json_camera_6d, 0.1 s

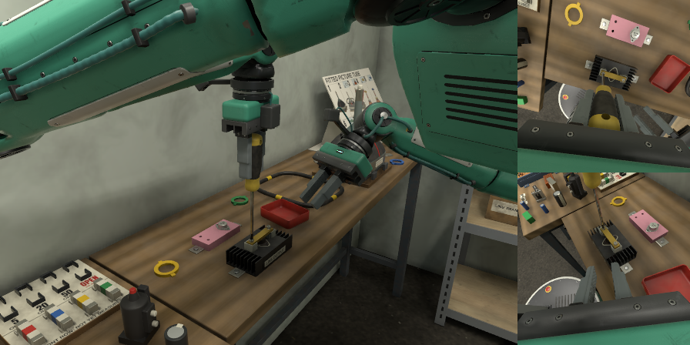R 105 52 742, -65 74 -16, -53 -29 80, 24. L -13 -8 652, -2 94 35, 49 -30 82, 31. Camera 414, 0 -94 -35
{"right": {"position": [0.105, 0.052, 0.742], "rotation": [-0.547, -0.606, -0.578, -0.525, -0.289, 0.800], "gripper": 0.024}, "left": {"position": [-0.013, -0.008, 0.652], "rotation": [-0.874, -0.182, 0.450, 0.485, -0.298, 0.822], "gripper": 0.031}}

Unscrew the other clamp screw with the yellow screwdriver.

{"right": {"position": [0.105, 0.052, 0.743], "rotation": [-0.548, -0.605, -0.578, -0.525, -0.289, 0.800], "gripper": 0.024}, "left": {"position": [-0.013, -0.007, 0.650], "rotation": [-0.986, -0.066, 0.151, 0.165, -0.342, 0.925], "gripper": 0.000}}
